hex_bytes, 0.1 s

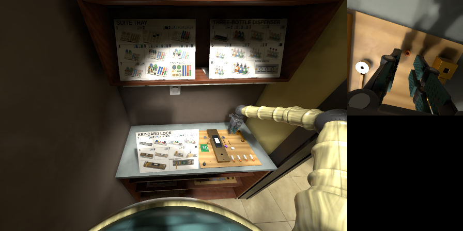R 524 786 703, 0 100 0, 100 0 5, 26. Base. Camera 847, 0 65 76, 100 0 0

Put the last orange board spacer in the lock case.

7FD7FD82B800800800C4E800800800
